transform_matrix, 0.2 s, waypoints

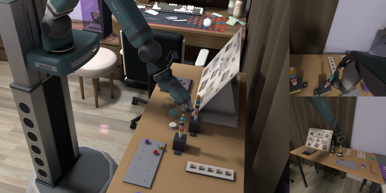R 655 -124 178, 15 23 -96, 82 -57 0, 2, tips 18 33 107, 19 58 109, 6 44 63. Camera 866 -936 828, -33 74 -58, 91 41 1
matrix: 0.545 0.825 0.151 0.655 0.793 -0.566 0.228 -0.124 0.273 -0.004 -0.962 0.178; gripper: 0.002; thumb: 0.018 0.033 0.107; index: 0.019 0.058 0.109; middle: 0.006 0.044 0.063

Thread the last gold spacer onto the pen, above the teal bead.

matrix: 0.555 0.817 0.158 0.658 0.785 -0.577 0.225 -0.123 0.274 -0.001 -0.962 0.173; gripper: 0.000; thumb: 0.018 0.037 0.104; index: 0.019 0.054 0.107
